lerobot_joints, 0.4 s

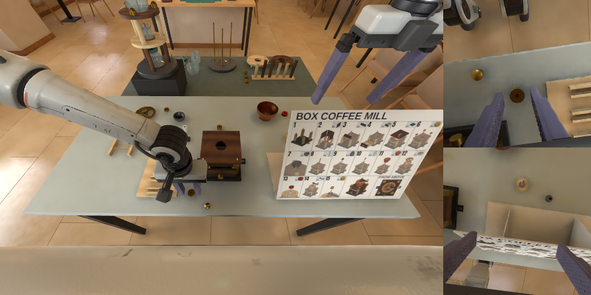R joints 119 53 -102 94 -72 101 -139, 461 -299 302, 0 0 -100, 0 -100 0, 128. L joints 103 23 -129 121 -96 55 95, 331 104 29, -1 0 -100, 1 100 0, 42. Torso joints 401. Base. Head 0 54. Camera 143 0 539, 58 0 -81, 0 -100 0
{"right_j1.pos": 119.2, "right_j2.pos": 53.3, "right_j3.pos": -101.6, "right_j4.pos": 94.5, "right_j5.pos": -71.8, "right_j6.pos": 100.6, "right_j7.pos": -139.1, "right_grip.pos": 100, "left_j1.pos": 103.4, "left_j2.pos": 23.3, "left_j3.pos": -128.6, "left_j4.pos": 121.0, "left_j5.pos": -96.1, "left_j6.pos": 55.4, "left_j7.pos": 94.7, "left_grip.pos": 33, "t1.pos": 400.5, "forward.pos": 0.0, "left.pos": 0.0, "turn_left.pos": 0.0, "pan.pos": -0.1, "tilt.pos": 54.4}

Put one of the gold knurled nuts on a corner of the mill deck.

{"right_j1.pos": 120.4, "right_j2.pos": 53.2, "right_j3.pos": -103.2, "right_j4.pos": 94.5, "right_j5.pos": -71.2, "right_j6.pos": 100.0, "right_j7.pos": -139.3, "right_grip.pos": 100, "left_j1.pos": 101.0, "left_j2.pos": 23.3, "left_j3.pos": -128.6, "left_j4.pos": 120.5, "left_j5.pos": -99.3, "left_j6.pos": 55.6, "left_j7.pos": 96.0, "left_grip.pos": 33, "t1.pos": 400.2, "forward.pos": 0.1, "left.pos": 0.0, "turn_left.pos": 0.0, "pan.pos": -0.1, "tilt.pos": 54.3}
